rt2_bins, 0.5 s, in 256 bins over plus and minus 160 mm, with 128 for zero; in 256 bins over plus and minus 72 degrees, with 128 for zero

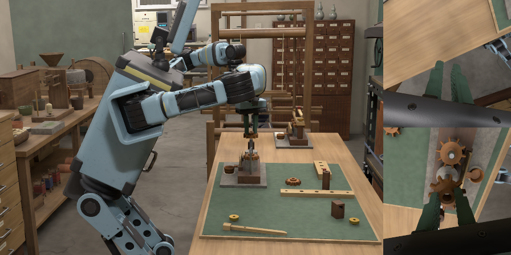R 457 -4 196, 0 0 -100, -95 -30 0, 23. L 428 348 263, 0 0 -100, -73 -69 0, 14. Base. Camera 254 -1863 671, -1 97 -24, 100 1 -3

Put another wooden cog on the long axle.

0 128 128 114 128 128 128 255 128 128 128 128 128 128 224 128 128 128
